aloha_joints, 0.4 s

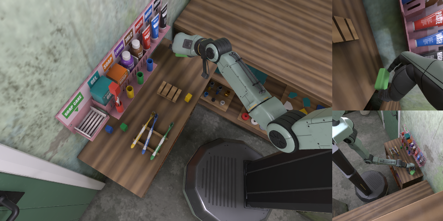R joints 53 7 84 8 -42 -59, 439 -475 826, -9 -56 -82, 99 -17 1, 45, tips 20 12 149, 19 99 150, 8 54 76, -13 51 68. Torso joints 745. Camera 504 155 1654, -3 -37 -93, -99 -11 7
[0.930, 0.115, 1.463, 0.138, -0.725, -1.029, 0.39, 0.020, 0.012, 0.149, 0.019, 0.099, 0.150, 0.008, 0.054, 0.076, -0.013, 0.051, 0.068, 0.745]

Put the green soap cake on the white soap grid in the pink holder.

[0.954, -0.021, 1.847, 0.258, -0.990, -1.115, 0.26, 0.020, 0.027, 0.148, 0.021, 0.084, 0.149, 0.008, 0.054, 0.076, -0.013, 0.050, 0.068, 0.745]
